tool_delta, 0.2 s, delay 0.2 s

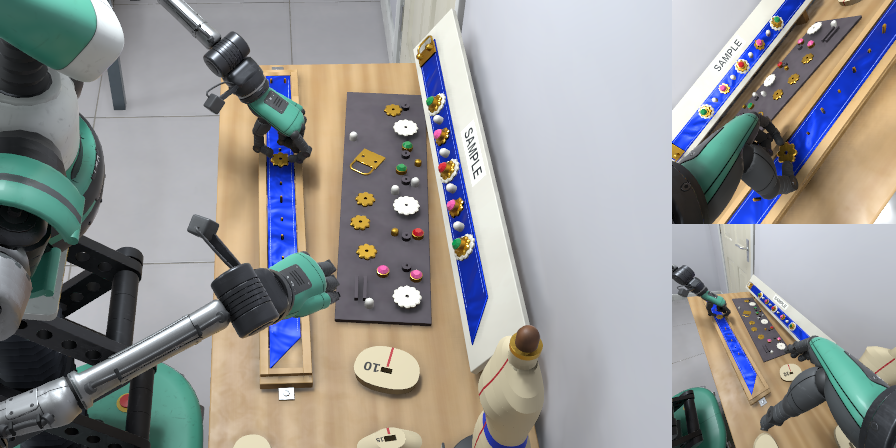R -51 1027 873, -23 91 35, 77 -6 64, 96, tips 15 -12 123, 21 106 124, 4 106 125, -13 107 122, -28 104 102. L -68 1272 1406, -1 100 0, -95 -1 32, 17, tips 17 -25 107, 17 -67 108, 6 -45 63, -11 -42 57, -22 -42 51. Base. Camera 1305, 2 71 70, 100 -2 0

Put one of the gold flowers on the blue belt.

R500500500t500500500 L500500507500500500484t501490496i502511495m500500500r500500501l500500500 B500500500
